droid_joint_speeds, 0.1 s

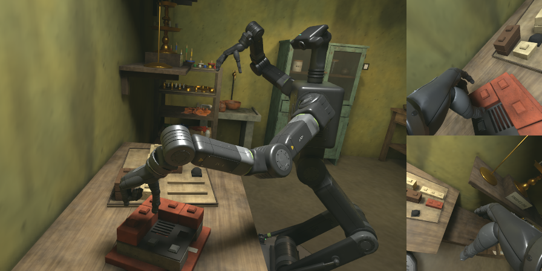R joints 118 42 -63 109 -92 111 -115, 406 -162 1240, 0 0 -100, 100 0 0, 96, tips 15 -12 123, 21 106 124, 4 106 125, -13 107 122, -28 104 102. L joints 50 55 7 47 56 -83 -41, 494 663 926, 0 -4 -100, -100 7 0, 45, tips 15 -6 124, 15 -88 126, 6 -43 68, -10 -41 60, -22 -40 54. Torso joints 272. Base. Camera 228 1211 1324, 19 -93 -31, -97 -23 8

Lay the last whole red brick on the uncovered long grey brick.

[0.00, 0.00, 0.00, 0.00, 0.00, 0.00, 0.00, 0.00, 0.000, 0.000, 0.000, 0.000, 0.000, 0.000, 0.000, 0.000, 0.000, 0.000, 0.000, 0.000, 0.000, 0.000, 0.000, -0.39, -0.14, 0.08, 1.09, -0.12, -0.22, 0.97, 0.53, 0.000, 0.000, 0.000, 0.000, 0.000, 0.000, 0.000, -0.006, 0.012, 0.000, 0.000, 0.000, 0.000, 0.000, 0.000, 0.000, 0.000, 0.000, 0.00]
